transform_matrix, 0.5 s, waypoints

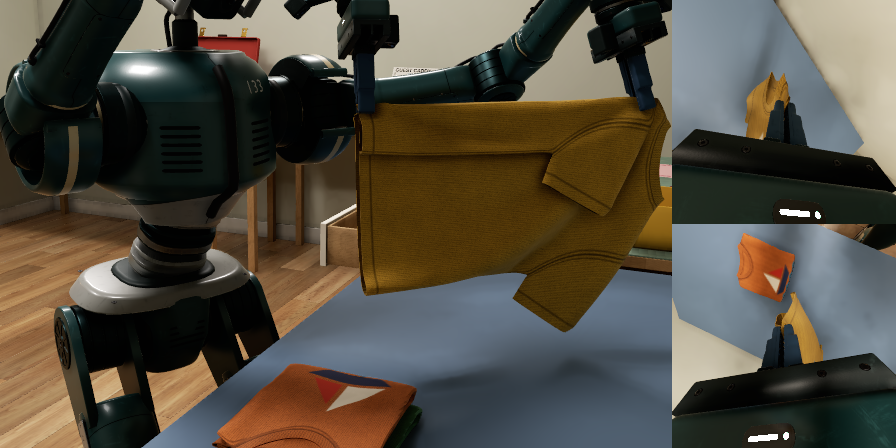R 335 92 1168, 26 -15 -95, -84 45 -30, 4. L 516 437 1169, 36 6 -93, 84 -45 30, 4. Base. Camera 1074 -540 1262, -76 60 -25, 62 78 1
right matrix: -0.477 -0.838 0.265 0.335 -0.879 0.453 -0.150 0.092 0.005 -0.304 -0.953 1.168; gripper: 0.004
left matrix: 0.401 0.844 0.357 0.516 0.892 -0.448 0.055 0.437 0.207 0.296 -0.933 1.169; gripper: 0.004
base: 0.000 0.000 0.000

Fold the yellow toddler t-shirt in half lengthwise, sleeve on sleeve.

right matrix: -0.336 -0.875 0.349 0.364 -0.942 0.311 -0.127 0.080 0.003 -0.371 -0.929 1.169; gripper: 0.001
left matrix: 0.244 0.881 0.405 0.489 0.948 -0.304 0.092 0.450 0.204 0.362 -0.910 1.171; gripper: 0.001
